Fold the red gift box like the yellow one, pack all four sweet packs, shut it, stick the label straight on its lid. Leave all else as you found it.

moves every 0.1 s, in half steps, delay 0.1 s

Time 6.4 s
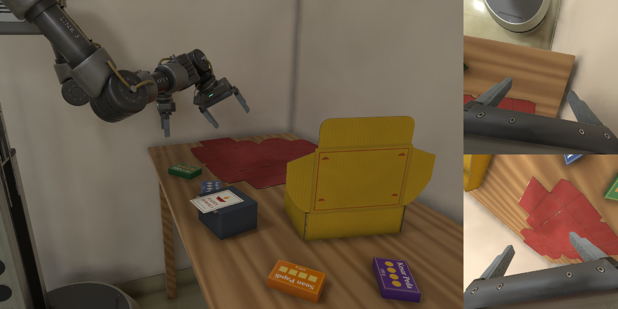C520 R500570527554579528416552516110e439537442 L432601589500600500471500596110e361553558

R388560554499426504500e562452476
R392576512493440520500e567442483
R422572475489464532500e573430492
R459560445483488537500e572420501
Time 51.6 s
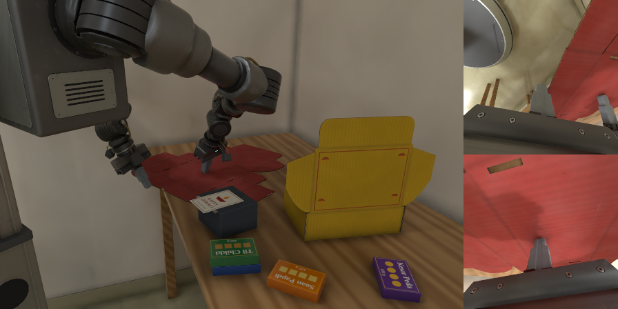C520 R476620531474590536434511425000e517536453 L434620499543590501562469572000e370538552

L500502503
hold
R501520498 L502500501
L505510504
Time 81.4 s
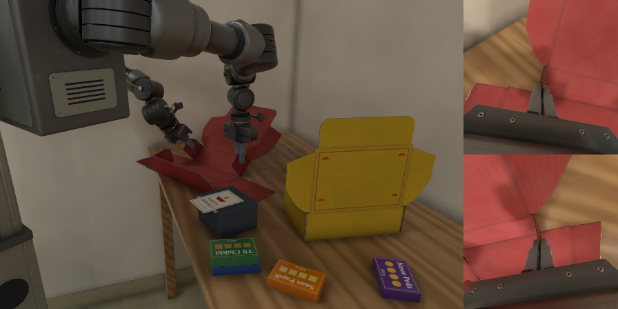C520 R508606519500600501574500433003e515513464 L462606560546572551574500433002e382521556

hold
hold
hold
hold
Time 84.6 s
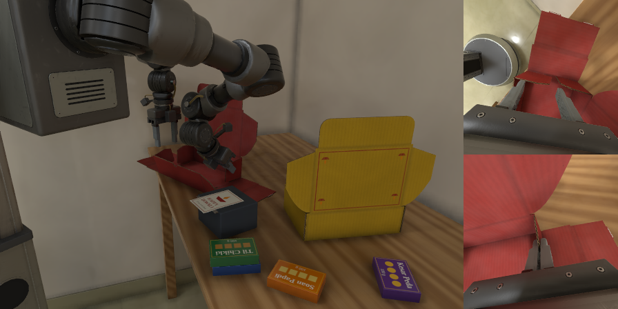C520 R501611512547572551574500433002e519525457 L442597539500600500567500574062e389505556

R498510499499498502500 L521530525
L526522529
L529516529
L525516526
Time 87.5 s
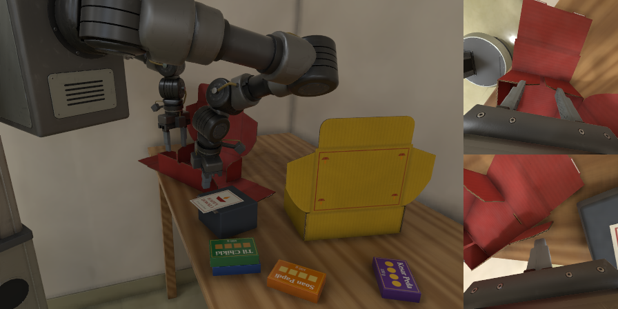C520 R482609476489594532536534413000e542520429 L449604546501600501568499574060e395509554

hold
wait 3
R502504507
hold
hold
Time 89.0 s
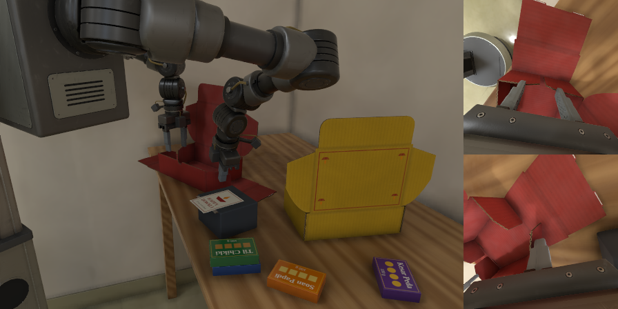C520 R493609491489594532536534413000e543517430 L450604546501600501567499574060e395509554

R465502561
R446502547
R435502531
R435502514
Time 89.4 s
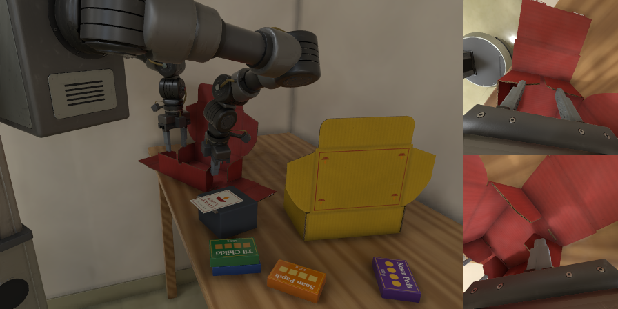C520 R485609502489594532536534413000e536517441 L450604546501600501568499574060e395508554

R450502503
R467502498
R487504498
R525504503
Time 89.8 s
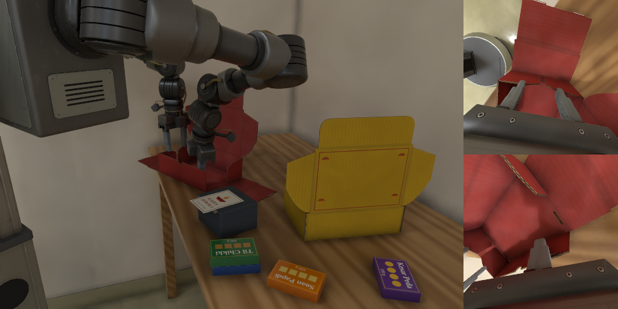C520 R476609502489594533536534413000e531519447 L450604546501600500568499574060e395508554

R561502505
R584496487
R589488466e553474432
R594484447500496497500e555468422
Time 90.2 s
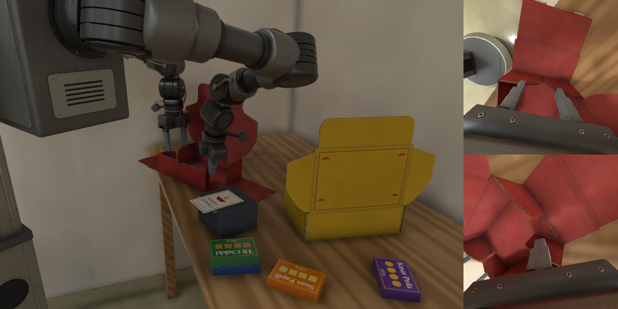C520 R487608500489594532536534413000e535518442 L450604546501600500568499574060e395508554

R595486441497490490500e550462425
R601494438491478478500
R607500439486466465500
R608508441482458457500
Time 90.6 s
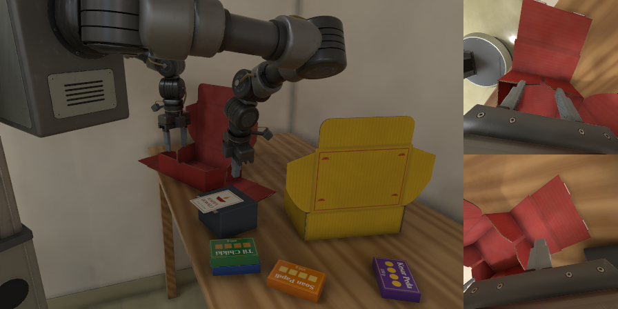C520 R506606488495596529548528416000e545511428 L450604546501600500568499574060e395508554

R604518443480458456500
R584548457486468465500e500506497
R557574473491478476500
R528562486
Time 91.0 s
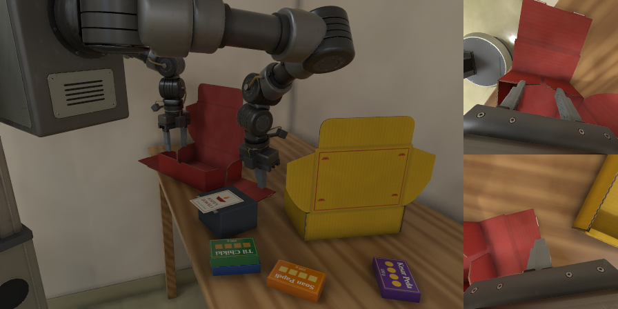C520 R525612477515597520572503430000e547507424 L450604546501600500568499574060e395508554

hold
R502504504
hold
hold
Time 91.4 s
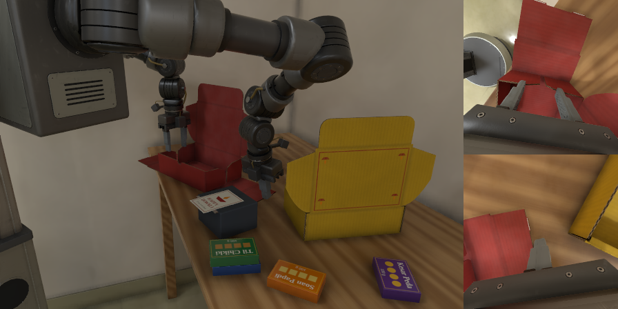C520 R527617475517597519574500432000e546512425 L450604546501600500568499574060e395508554

hold
R498518506
R495530506500502500500
R492528507
R494514508
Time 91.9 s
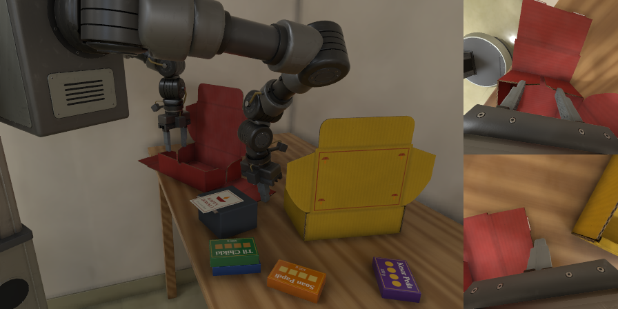C520 R526620476518597519573500432000e545514425 L450604546501600500568499574060e395508554

R493504510
R491504513499500502500
R491494516
R488480516
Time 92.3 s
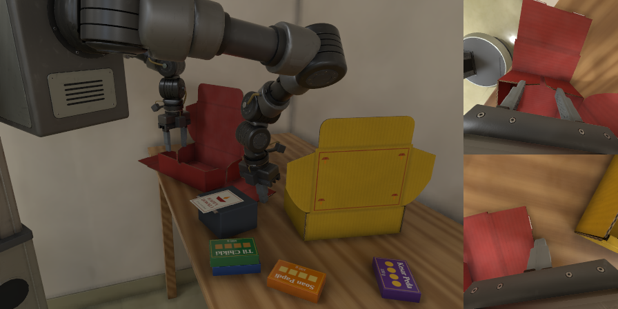C520 R525621477518597519573500431000e544515427 L450604546501600500568499574060e395508553

R486460519
R477448528
R467444538
R460450545e480464545
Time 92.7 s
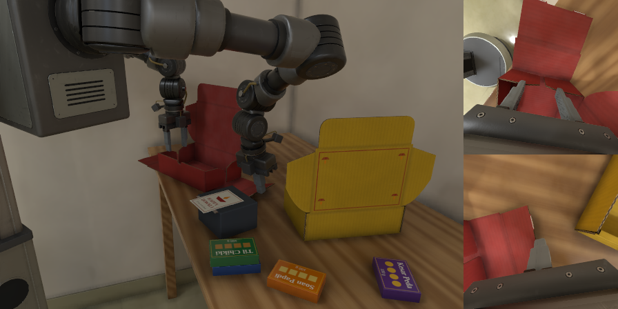C520 R522612479519597518573499431000e544510430 L450604546501600501568499574061e395508553

R454462548
R457474545 L494520501
R470488530
hold
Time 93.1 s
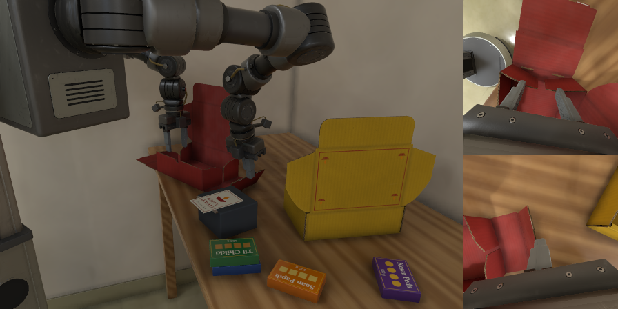C520 R515605487518597518573499431000e540505438 L450604546501600500568499574061e396508553

hold
hold
R489536529
R482564549
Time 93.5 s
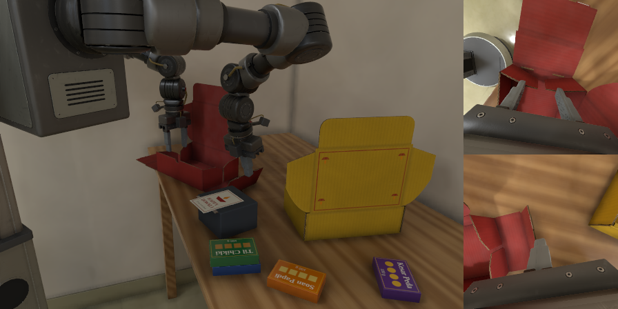C520 R514604487518597519573500431000e539504440 L450604546501600500568499574061e395508553

R488580551
R500574534
R510574517 L496520502
R502534514
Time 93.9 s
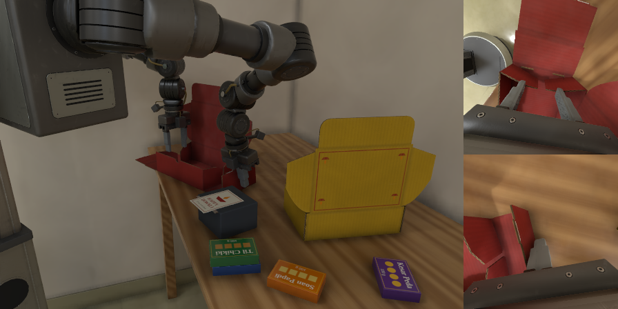C520 R512620495517597518573500432000e533516445 L450604546501600500568500574060e395508553

R494502511 L496518502
R491486508
R493474510
R491466513
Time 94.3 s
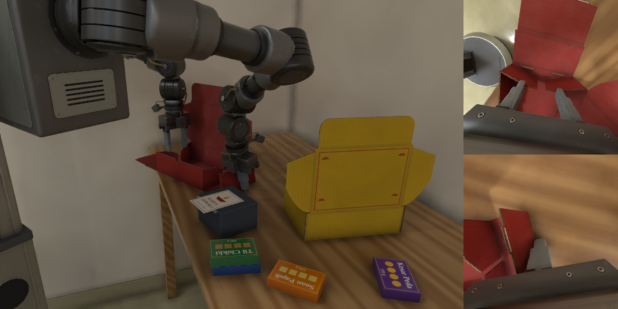C520 R512619496518597519573500431000e533516446 L450604546501600500568499573061e395508553

R485460517
R479456522e490466520
R471456529
R464460536
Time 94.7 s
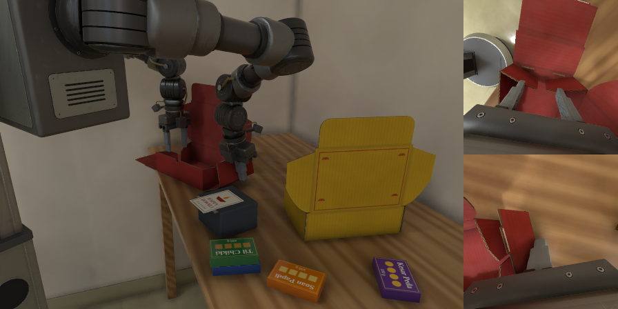C520 R509611498518597518573499431000e532511448 L450604546500600500568500574062e396508553

R460466540
R458474541
R470488530
R487500515
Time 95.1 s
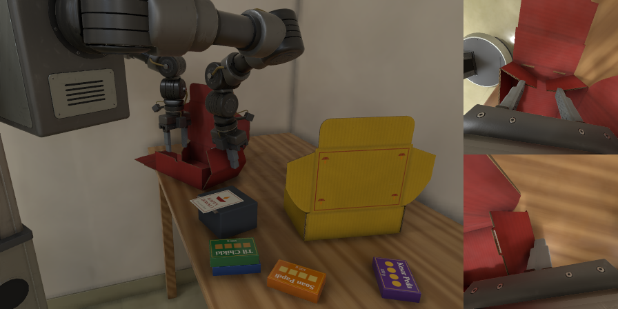C520 R503604504518597519573500431000e528506454 L450604546500600500568500573061e396508553

hold
hold
hold
hold
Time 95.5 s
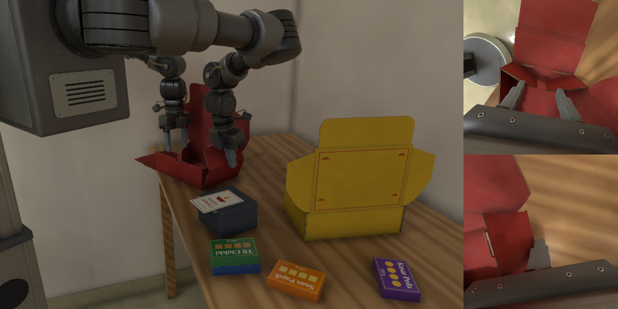C520 R502604505518597519573500431000e526506455 L450604546501600500568500573061e396508553

R487478518504498495500
R472460531509498492515
R464458538513498489500
R468474533514498488540
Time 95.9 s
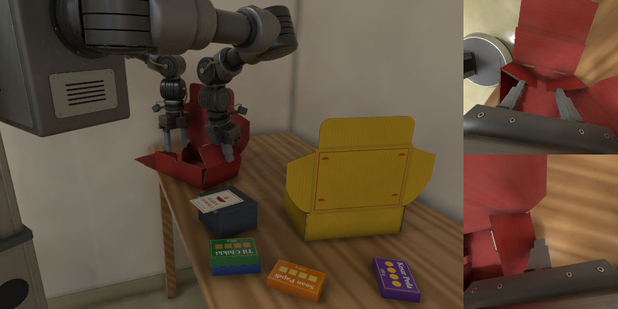C520 R498599508521595523573500432003e524504458 L450604546501600500568500573061e396508553

R475492527515500486535
R482506521515500486540
R480520520513500489500
R480530520510500490500
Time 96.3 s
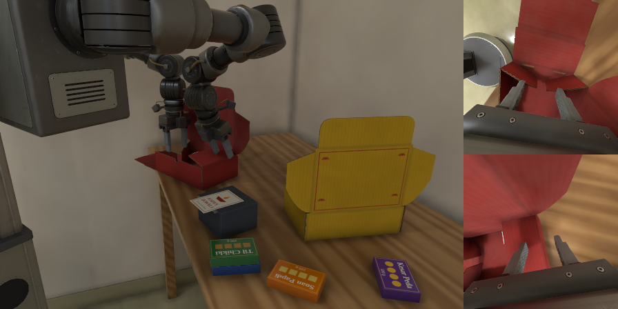C520 R494598513529590532574500432061e518503463 L450604546501600500568500573061e396508553

R484540518508500493500
R488544513506500495486
R497544508e484530505
R502540501500500500474e492522501
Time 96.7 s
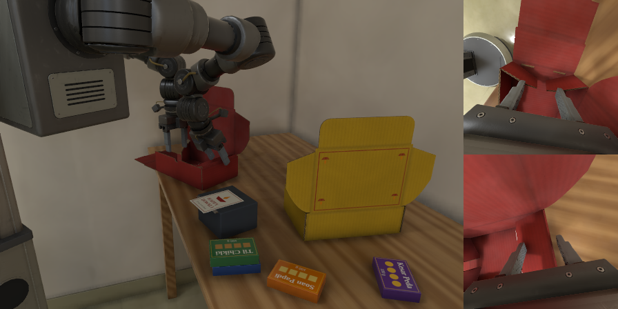C520 R490605516534586537573501432054e513510466 L450604546501600500568500573061e396508553

R508538496
R508538493499498502490
R510534493500498500485
R512526494500500500471
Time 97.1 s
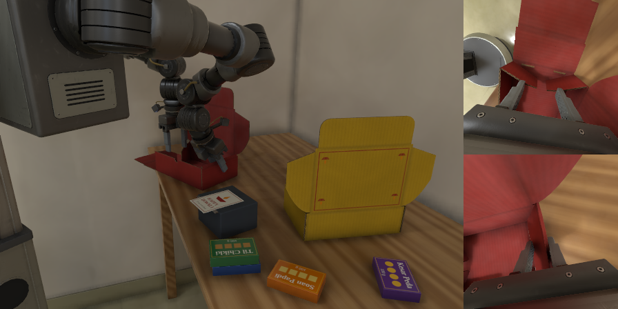C520 R492611514534586537574500432025e512514466 L450604546500600500568500574062e396508553

R511524496
R510524497
hold
R504520501
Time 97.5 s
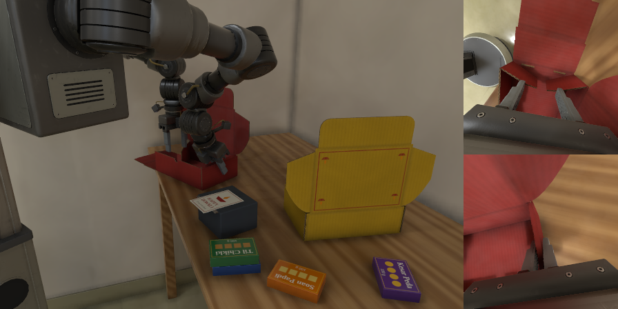C520 R493613513534586538574501432010e514515464 L450604546500600500568500574062e396508553

R504518501
R504518501
hold
R504518501
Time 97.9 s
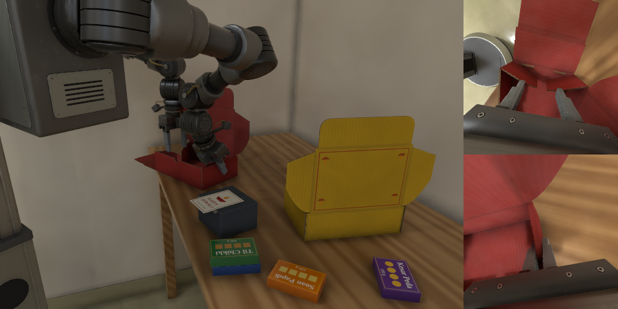C520 R494613513534586538574501433009e514516464 L450604546500600500568500574062e396508553

hold
hold
hold
hold
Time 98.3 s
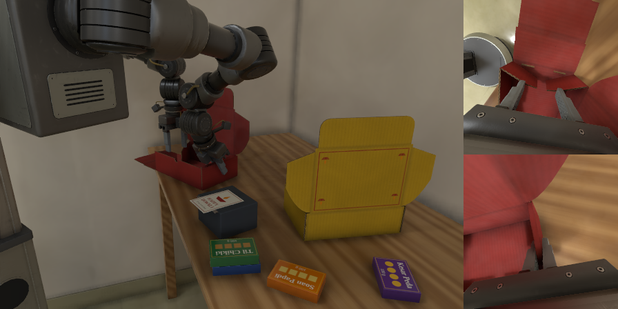C520 R494613513534586538574500432009e514516464 L450604546501600500568500574062e396508553

hold
R503530502496500502507
R503542502
R506546499497500500507
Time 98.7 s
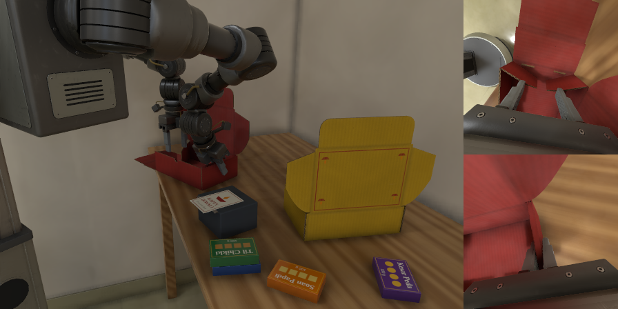C520 R494615513534586537574500432010e514517464 L450604546500600500568500574062e396508553

R508538496496500499500
R510536497498500496500
R511536498
R511536498
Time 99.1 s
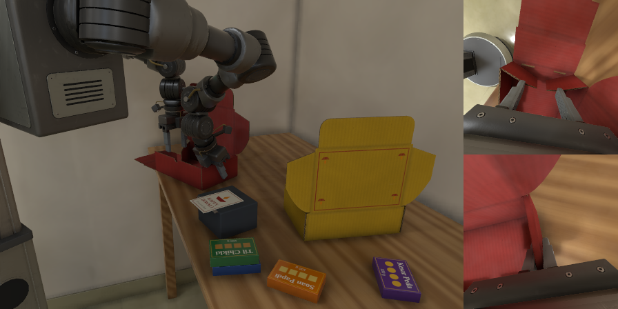C520 R493617513532588535574499433010e514518464 L450604546501600500568500574062e396508553

R513536499
R514538498503500490500
R514538498501500488500
R514538498
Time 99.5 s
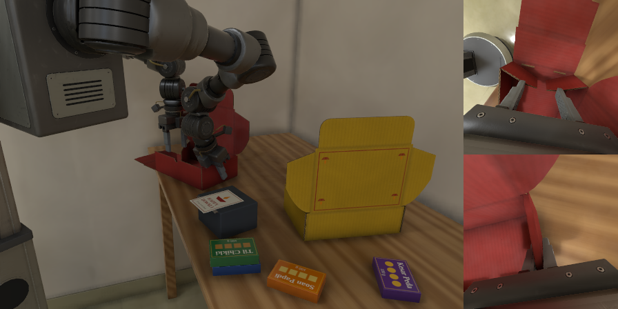C520 R493617512532589534574499433010e514518464 L450604546501600500568500574062e396509553

hold
hold
R516538499501500486511
R516538499499500484500
R516540499499502482500
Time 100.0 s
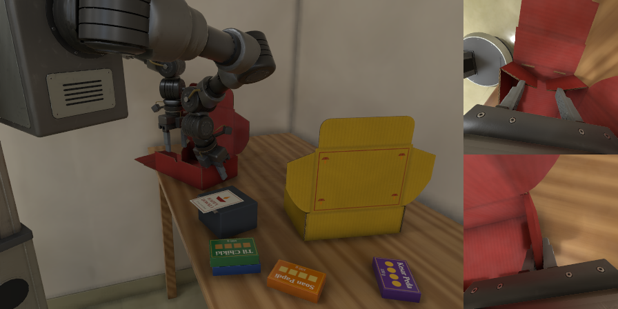C520 R493617512532589533574498433010e513518464 L450604546501600500568500574062e396509553

R516538499499502482500
R513536502503502482500
R513532502 L496514505499500502478
R508518506510502490500 L485494521
